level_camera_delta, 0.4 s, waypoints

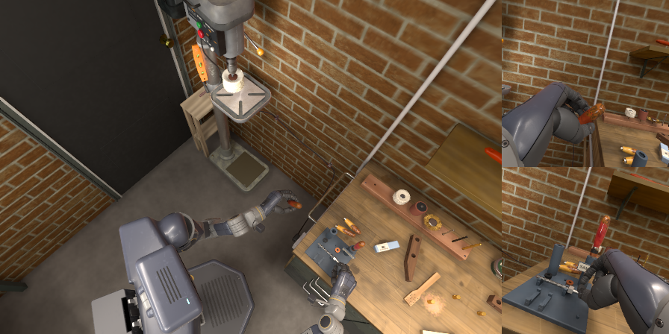R 335 1227 142, 9 74 67, 58 -58 57, 0, tips 16 38 121, 17 53 121, 6 44 72, -10 40 64, -21 39 58. L 158 1079 357, 89 45 1, -23 48 -85, 17, tips 14 -30 124, 20 -61 126, 3 -61 126, -14 -60 121, -28 -56 109. Base. Camera 1295, -1 90 43, 100 1 0

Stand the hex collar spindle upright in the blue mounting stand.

R502502501501500499514t499488504i498514504m500500503r500500503l500500502 L501515487472498480485t501467486i500519493m501510496r501504498 B500500500
